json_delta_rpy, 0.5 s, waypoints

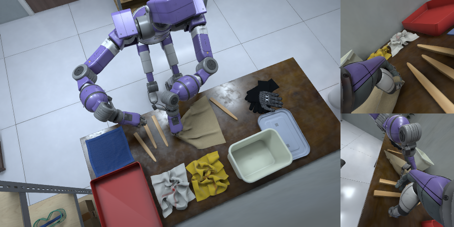R 540 -290 103, 1 2 -100, 33 94 2, 59, tips 15 10 124, 23 84 125, 6 84 125, -10 40 66. L 629 -110 37, 0 0 -100, -100 0 0, 0, tips 16 -42 122, 23 -56 125, 6 -54 124, -10 -43 56. Base. Camera 943 -234 1200, -33 11 -94, 33 94 0

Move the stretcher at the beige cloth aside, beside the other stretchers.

{"right": {"position": {"x": 0.1, "y": 0.1, "z": 0.0}, "grip": 0.62, "thumb": {"thumb_x": 0.1, "thumb_y": -0.3, "thumb_z": 0.0}, "index": {"index_x": 0.0, "index_y": 0.2, "index_z": 0.0}, "middle": {"middle_x": 0.0, "middle_y": 0.2, "middle_z": 0.0}, "ring": {"ring_x": 0.0, "ring_y": 0.6, "ring_z": -0.6}}, "left": {"position": {"x": 0.1, "y": 0.1, "z": 0.1}, "grip": 0.32, "thumb": {"thumb_x": -1.1, "thumb_y": 17.3, "thumb_z": 1.9}, "index": {"index_x": 0.8, "index_y": -14.1, "index_z": 0.6}, "middle": {"middle_x": 0.1, "middle_y": -15.5, "middle_z": 2.0}, "ring": {"ring_x": 0.1, "ring_y": 2.0, "ring_z": 9.5}}, "base": {"forward": 0.0, "left": -0.1, "turn_left": 0.0}}
